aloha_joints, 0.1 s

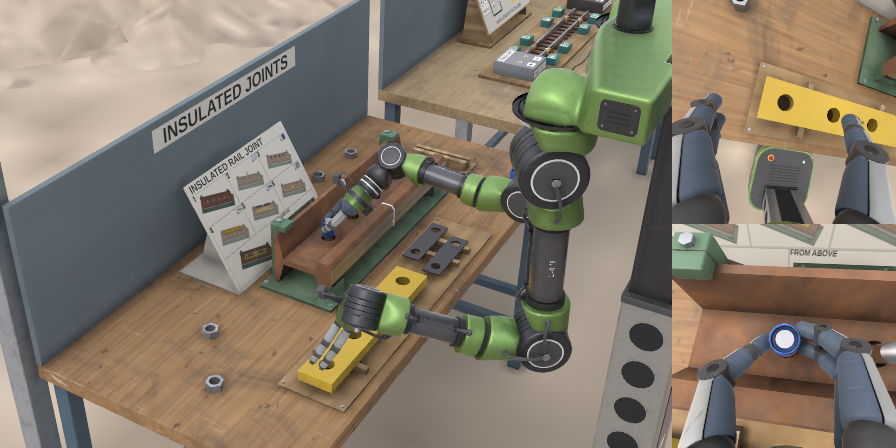R joints -1 20 75 49 -71 60, 721 -119 124, 63 11 -77, 17 -99 0, 26, tips 0 -22 145, 12 21 147, -12 22 146. L joints 30 -10 118 58 -97 74, 468 285 155, 50 -10 -86, 14 -97 20, 126, tips 0 75 145, 12 -74 147, -12 -74 147. Torso joints 704. Base. Camera -326 1613 1415, 43 -73 -54, -86 -51 0
[0.529, -0.179, 2.067, 1.015, -1.686, 1.287, 1.00, 0.000, 0.075, 0.145, 0.012, -0.074, 0.147, -0.012, -0.074, 0.147, -0.014, 0.355, 1.313, 0.853, -1.239, 1.042, 0.21, 0.000, -0.022, 0.145, 0.012, 0.021, 0.147, -0.012, 0.022, 0.146, 0.704, 0.000, 0.000, 0.000]

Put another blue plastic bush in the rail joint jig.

[0.529, -0.179, 2.067, 1.015, -1.686, 1.287, 1.00, 0.000, 0.075, 0.145, 0.012, -0.074, 0.147, -0.012, -0.074, 0.147, -0.013, 0.358, 1.257, 0.868, -1.205, 0.998, 0.09, 0.000, -0.016, 0.144, 0.012, 0.016, 0.146, -0.012, 0.017, 0.145, 0.704, 0.000, 0.000, 0.000]
